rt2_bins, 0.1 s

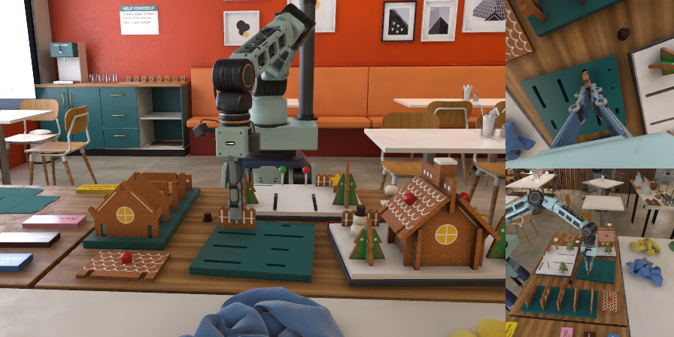R 663 -55 68, 0 0 -100, -99 11 0, 7. Base. Camera 1571 31 382, -97 -5 -24, -5 100 -1

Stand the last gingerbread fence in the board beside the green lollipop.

0 115 129 137 128 128 129 255 128 128 128
